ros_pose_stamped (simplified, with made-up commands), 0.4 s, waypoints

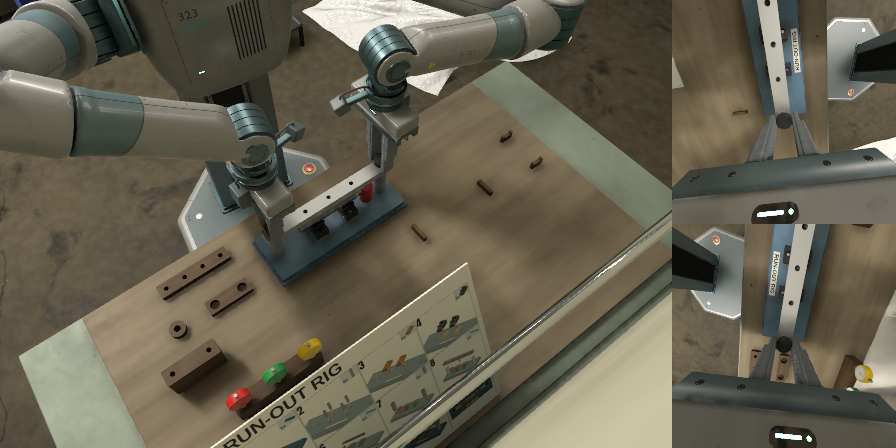R 464 -75 136, -1 0 -100, 98 17 -1, 27. L 425 172 136, 0 0 -100, -99 -17 0, 27. Base. Camera 959 -162 977, -46 20 -87, 45 89 -4
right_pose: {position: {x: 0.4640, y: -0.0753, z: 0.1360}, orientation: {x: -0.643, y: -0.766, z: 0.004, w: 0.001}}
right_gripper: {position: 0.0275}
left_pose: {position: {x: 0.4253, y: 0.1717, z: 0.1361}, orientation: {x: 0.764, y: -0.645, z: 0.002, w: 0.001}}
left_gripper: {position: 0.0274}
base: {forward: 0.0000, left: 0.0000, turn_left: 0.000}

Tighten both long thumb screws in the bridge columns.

right_pose: {position: {x: 0.4633, y: -0.0745, z: 0.1364}, orientation: {x: -0.640, y: -0.769, z: 0.004, w: 0.002}}
right_gripper: {position: 0.0395}
left_pose: {position: {x: 0.4252, y: 0.1724, z: 0.1362}, orientation: {x: 0.765, y: -0.644, z: 0.001, w: 0.001}}
left_gripper: {position: 0.0417}
base: {forward: 0.0000, left: 0.0001, turn_left: 0.000}
